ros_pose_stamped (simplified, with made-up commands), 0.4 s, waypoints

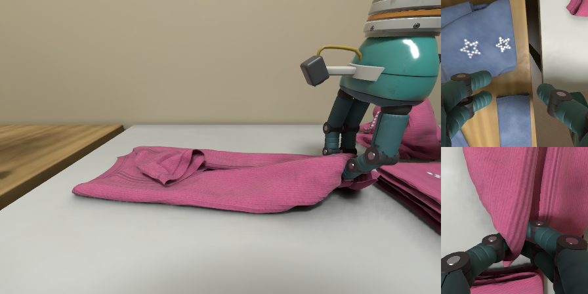R 408 -169 53, 11 0 -99, 99 -1 11, 0, tips 0 -8 146, 12 6 148, -12 6 147. L 342 365 246, 1 0 -100, -18 -98 0, 45, tips 0 32 145, 12 -31 147, -12 -31 146. Base. Head 0 23. Camera 191 0 170, 92 0 -39, 0 -100 0
right_pose: {position: {x: 0.4085, y: -0.1689, z: 0.0529}, orientation: {x: 0.709, y: 0.704, z: 0.038, w: 0.039}}
right_gripper: {position: 0.0000}
right_thumb: {thumb_x: 0.0000, thumb_y: -0.0079, thumb_z: 0.1463}
right_index: {index_x: 0.0115, index_y: 0.0061, index_z: 0.1477}
right_middle: {middle_x: -0.0115, middle_y: 0.0059, middle_z: 0.1473}
left_pose: {position: {x: 0.3417, y: 0.3654, z: 0.2457}, orientation: {x: -0.996, y: 0.089, z: -0.005, w: 0.001}}
left_gripper: {position: 0.0451}
left_thumb: {thumb_x: 0.0000, thumb_y: 0.0315, thumb_z: 0.1455}
left_index: {index_x: 0.0115, index_y: -0.0307, index_z: 0.1466}
left_middle: {middle_x: -0.0115, middle_y: -0.0306, middle_z: 0.1465}
base: {forward: 0.0000, left: 0.0000, turn_left: 0.000}
head: {pan: -0.001, tilt: 0.398}

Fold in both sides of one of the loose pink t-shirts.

right_pose: {position: {x: 0.3870, y: -0.1688, z: 0.0665}, orientation: {x: 0.709, y: 0.704, z: 0.027, w: 0.027}}
right_thumb: {thumb_x: 0.0000, thumb_y: 0.0246, thumb_z: 0.1248}
right_index: {index_x: 0.0115, index_y: -0.0195, index_z: 0.1321}
right_middle: {middle_x: -0.0115, middle_y: -0.0195, middle_z: 0.1328}
left_gripper: {position: 0.0452}
left_thumb: {thumb_x: 0.0000, thumb_y: 0.0320, thumb_z: 0.1456}
left_index: {index_x: 0.0115, index_y: -0.0315, index_z: 0.1464}
